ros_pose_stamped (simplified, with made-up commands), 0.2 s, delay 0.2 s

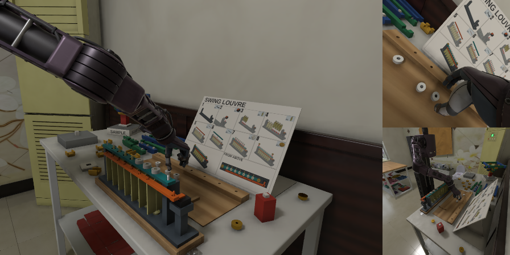R 572 -220 835, 0 0 -100, 100 0 0, 42, tips 12 12 104, 20 66 105, 5 67 106, -8 34 55, -18 32 50. Base. Camera 107 -790 1143, 66 71 -23, 74 -68 2
pose: {position: {x: 0.5721, y: -0.2201, z: 0.8353}, orientation: {x: -0.708, y: -0.706, z: 0.002, w: 0.001}}
gripper: {position: 0.0421}
thumb: {thumb_x: 0.0123, thumb_y: 0.0119, thumb_z: 0.1044}
index: {index_x: 0.0198, index_y: 0.0662, index_z: 0.1051}
middle: {middle_x: 0.0053, middle_y: 0.0669, middle_z: 0.1057}
ring: {ring_x: -0.0081, ring_y: 0.0342, ring_z: 0.0552}
little: {little_x: -0.0177, little_y: 0.0325, little_z: 0.0496}
base: {forward: 0.0000, left: 0.0000, turn_left: 0.000}

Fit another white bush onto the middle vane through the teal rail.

pose: {position: {x: 0.5741, y: -0.2192, z: 0.8090}, orientation: {x: -0.708, y: -0.706, z: 0.002, w: 0.000}}
gripper: {position: 0.0302}
thumb: {thumb_x: 0.0123, thumb_y: 0.0180, thumb_z: 0.1044}
index: {index_x: 0.0198, index_y: 0.0596, index_z: 0.1051}
middle: {middle_x: 0.0053, middle_y: 0.0591, middle_z: 0.1053}
ring: {ring_x: -0.0081, ring_y: 0.0343, ring_z: 0.0545}
little: {little_x: -0.0175, little_y: 0.0324, little_z: 0.0496}
base: {forward: 0.0001, left: 0.0000, turn_left: 0.000}
